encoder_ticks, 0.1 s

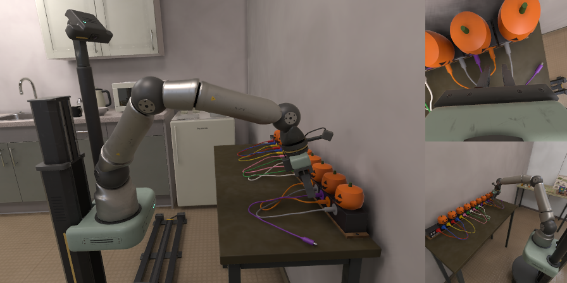R joints 46 41 47 79 -36 55 18, 670 -189 80, 31 -7 -95, -21 -98 0, 25. Torso joints 363. Base. Camera 404 -858 418, 0 97 -26, 100 -1 -5
2568,2510,2580,2946,1643,2674,2249,25,363,0,0,2048

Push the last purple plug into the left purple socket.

2587,2495,2543,2954,1645,2686,2356,25,362,0,0,2048
